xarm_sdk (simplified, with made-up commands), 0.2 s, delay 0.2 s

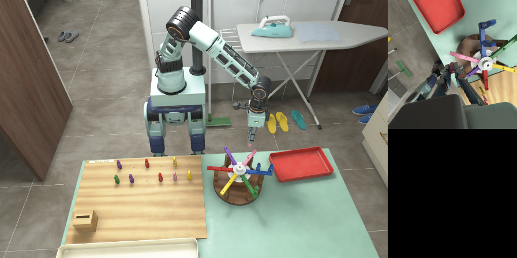R 374 343 186, 0 -1 -100, 99 -16 0, 11. Base. Camera 1163 82 1131, -67 1 -74, 4 100 -2
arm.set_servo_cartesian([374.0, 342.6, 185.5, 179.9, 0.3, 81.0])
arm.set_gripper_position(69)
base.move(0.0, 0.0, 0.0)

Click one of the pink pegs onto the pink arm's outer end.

arm.set_servo_cartesian([374.3, 347.5, 185.2, 179.8, -0.2, 81.0])
arm.set_gripper_position(3)
base.move(0.0, 0.1, 0.0)
